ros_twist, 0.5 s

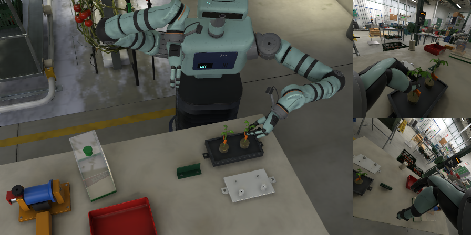R 467 -182 329, -1 0 -100, 99 -14 -1, 66, tips 13 0 105, 18 78 106, 3 79 105. L 535 80 106, -12 -76 -63, -99 15 1, 0, tips 13 -29 104, 14 -44 106, 5 -36 60. Camera 1305 -227 1110, -65 3 -76, 5 100 0

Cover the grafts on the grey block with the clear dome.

right_twist: {linear: {x: 0.113, y: -0.197, z: -0.082}, angular: {x: 0.00, y: -0.01, z: -0.67}}
right_gripper: {position: 0.042}
right_thumb: {thumb_x: 0.001, thumb_y: 0.031, thumb_z: -0.002}
right_index: {index_x: 0.000, index_y: -0.021, index_z: -0.001}
right_middle: {middle_x: 0.000, middle_y: -0.015, middle_z: -0.001}
left_twist: {linear: {x: 0.006, y: 0.048, z: 0.010}, angular: {x: 0.00, y: 0.00, z: 0.00}}
left_gripper: {position: 0.017}
left_thumb: {thumb_x: 0.000, thumb_y: 0.019, thumb_z: 0.000}
left_index: {index_x: -0.002, index_y: -0.028, index_z: 0.000}
left_middle: {middle_x: 0.000, middle_y: 0.000, middle_z: 0.002}
